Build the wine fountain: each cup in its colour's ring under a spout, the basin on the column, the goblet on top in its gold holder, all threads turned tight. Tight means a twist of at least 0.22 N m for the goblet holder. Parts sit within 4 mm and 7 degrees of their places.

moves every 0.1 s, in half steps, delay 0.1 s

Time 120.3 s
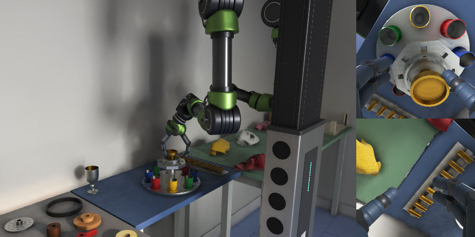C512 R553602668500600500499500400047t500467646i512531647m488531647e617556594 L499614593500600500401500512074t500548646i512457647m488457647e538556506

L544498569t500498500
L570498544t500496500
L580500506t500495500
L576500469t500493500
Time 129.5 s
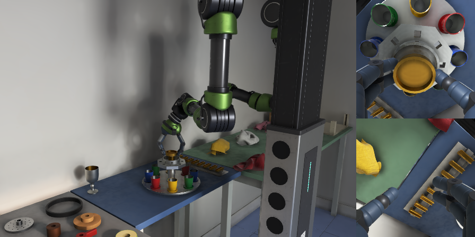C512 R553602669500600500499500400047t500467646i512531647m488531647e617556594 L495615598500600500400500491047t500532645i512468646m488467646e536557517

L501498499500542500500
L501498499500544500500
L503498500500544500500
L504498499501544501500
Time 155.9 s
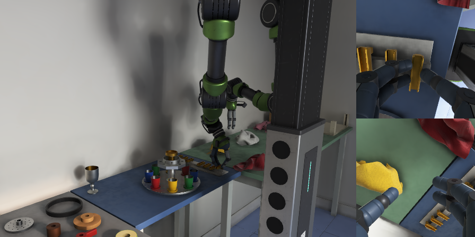C512 R574602684500600500499500400047t500467646i512531647m488531647e614555590 L555640630500600500577500436010t500515645i512488646m488487646e537545565

L440410510500442500500
L419416505497422500500
L408430499497408500500
L407448487496400501500
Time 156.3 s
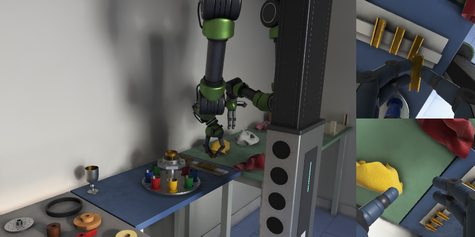C512 R574602684500600500499500400047t500467646i512531647m488531647e614555590 L545625632500600499594500467010t500515645i512488646m488487646e533550555

L410460478497398503500
L419470467497398503500
L426478460498396504500
L432484452498396504500
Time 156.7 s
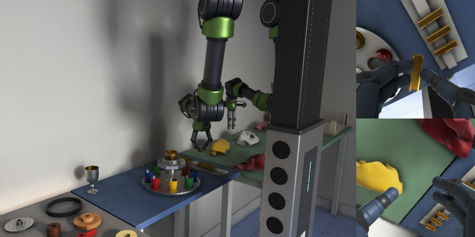C512 R574602684500600500499500400047t500467646i512531647m488531647e614555590 L531619629500600497598500520010t500514645i512488646m488487646e530554543

L436488445497396506500
L442490436497398506500
L448494428497398506500
L457496420498402507500
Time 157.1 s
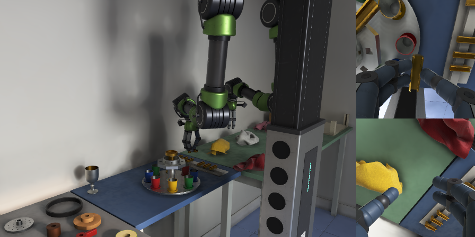C512 R574602684500600500499500400047t500467646i512531647m488531647e614555590 L518617619500600495562504579010t500514645i512488646m488487646e532556527

L464500416498406507500
L476502417498418507500
L486506428500430506500
L495508449500450503500
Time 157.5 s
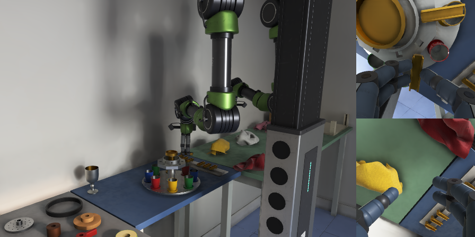C512 R574602683500600500499500400047t500467646i512531647m488531647e614555590 L512617605500600494512506599010t500514645i512488646m488487646e538556511

L499508470500468503500
L502506487499484501500
hold
hold
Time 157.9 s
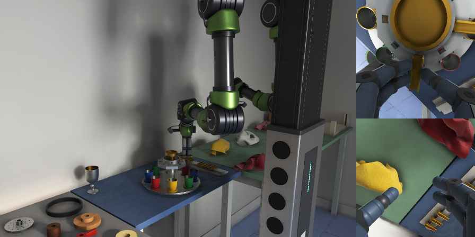C512 R574602683500600500499500400047t500467646i512531647m488531647e614555590 L511618600500600494492506599010t500514645i512488646m488487646e540555504

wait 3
L503500497
hold
hold
L503500497
L503500497500498500500
L503502497
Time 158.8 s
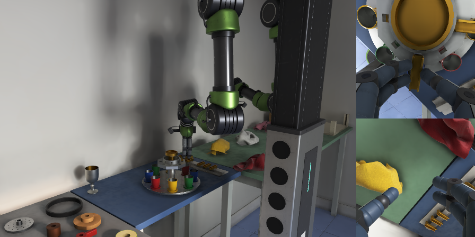C512 R574602684500600500499500400047t500467646i512531647m488531647e614555590 L511618600500600493492507599010t500514645i512488646m488487646e540555504

L503508497501498501500
L500512497
L500514497
L501512499
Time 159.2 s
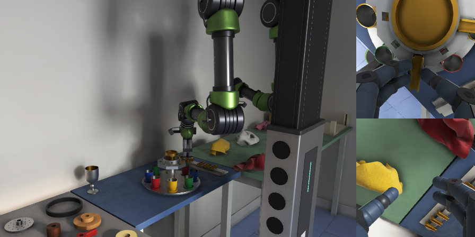C512 R574602683500600500499500400047t500467646i512531647m488531647e614555590 L512620599499600494491506599010t500514645i512488646m488487646e540555504

L501512499
L501512499
L501510499
hold
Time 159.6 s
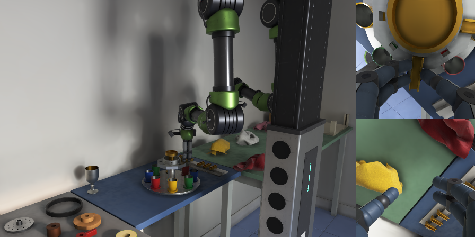C512 R574602684500600500499500400047t500467646i512531647m488531647e614555590 L512622599499600494491506599010t500514645i512488646m488487646e540555504

Lt500491497i500510496m500509497
hold
hold
Lt500495498i500506497m500506498
Lt500499500i500501500m500501500
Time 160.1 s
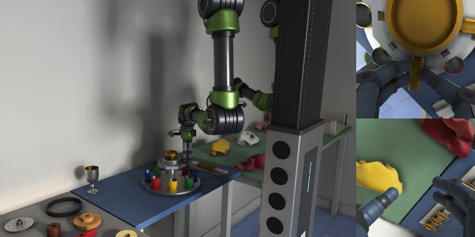C512 R574602683500600500499500400047t500467646i512531647m488531647e614555590 L512622600499600494491506599010t500514644i512487647m488487646e540555504

L500500497t500501500i500499500m500499500
Lt500503500i500498500m500498500
Lt500503500m500498499
L501500499
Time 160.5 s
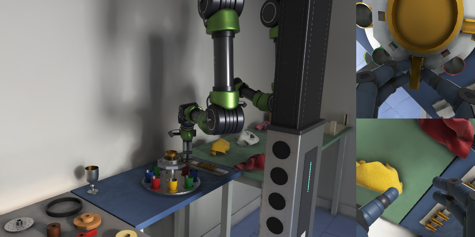C512 R574602683500600500499500400047t500467646i512531647m488531647e614555590 L512622599499600494491506599014t500516644i512485647m488484647e540555504

Li500499500
Lt500502501
hold
Lt500502501
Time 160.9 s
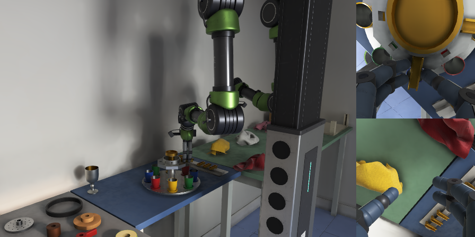C512 R574602683500600500499500400047t500467646i512531647m488531647e614555590 L512622599499600494491506599015t500516644i512484647m488483646e540555504

L501490499500504500500t500502501
L501478501501510499500t500503501
L507470519502532496500t500501500i500498500
L513470540503558494500m500499501
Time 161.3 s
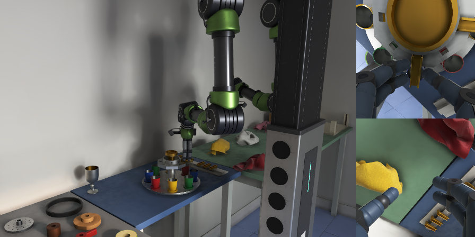C512 R574602684500600500499500400047t500467646i512531647m488531647e614555590 L512620600500600494495506600018t500519645i512484647m488483646e540555504

L524478560503580494500
L532486569506594494500t500500501
L541492569507600493500
L544496566507602493500
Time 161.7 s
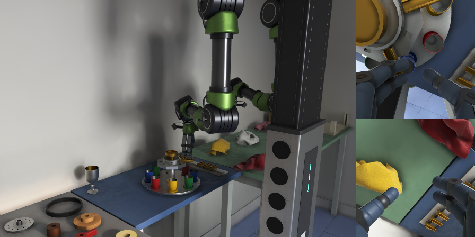C512 R574602683500600500499500400047t500467646i512531647m488531647e614555590 L516617610500600496541504591019t500519645i512482647m488482647e537556513

L548500562507602493500
L551504559507602496500
L555508555507602496500t500501500
L558512552509602497500
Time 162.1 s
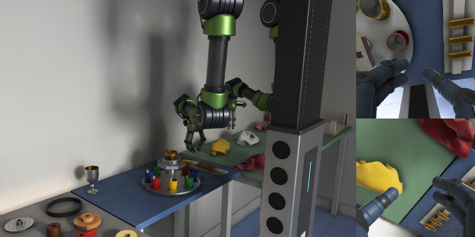C512 R574602684500600500499500400047t500467646i512531647m488531647e614555590 L524617621501600499586499551019t500519646i512482647m488482647e532556527

L561518549509602497500
L563524545509600497500
L567534541509600497500
L568546537508598500500
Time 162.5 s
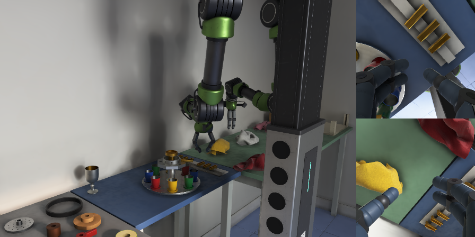C512 R574602684500600500499500400047t500467646i512531647m488531647e614555590 L535621630503600502600497492020t500520646i512482647m488482647e530554543

L563556528508586500500
L555564520507570502500
L538564508506550500500
L524556502504534499500
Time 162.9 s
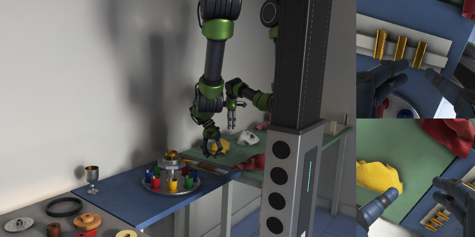C512 R574602684500600500499500400047t500467646i512531647m488531647e614555590 L546631635504600505583499445020t500520646i512482647m488482647e532548559

L510542499503520500500
L504528499503512500500
L500516497
hold
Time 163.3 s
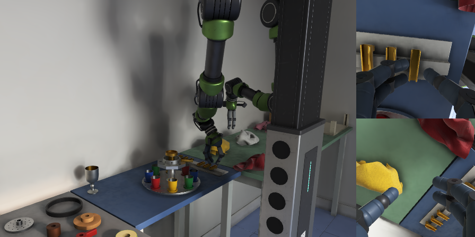C512 R574602684500600500499500400047t500467646i512531647m488531647e614555590 L548638635505600506576500435020t500520646i512482647m488482647e533545566

L500502497
hold
hold
L499510499
L499522499
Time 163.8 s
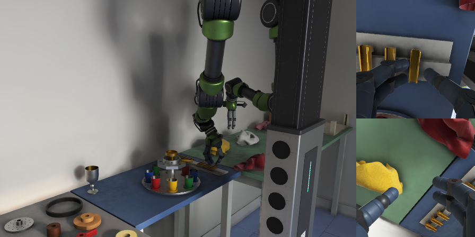C512 R574602684500600500499500400047t500467646i512531647m488531647e614555590 L548639635505600506575500434020t500520646i512482647m488482647e533544566

L497528497
L499524499
L500516497
hold
